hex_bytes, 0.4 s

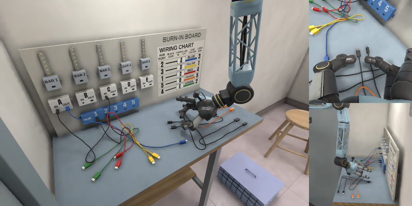R 111 456 594, -77 62 15, 8 -14 99, 21, tips 0 -23 157, 30 125 157, 0 21 160, -30 125 157. Camera 505, -2 51 86, 100 3 0

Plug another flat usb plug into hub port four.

7EA80A80987D8047B3DCD800800800800800800800800800800800800
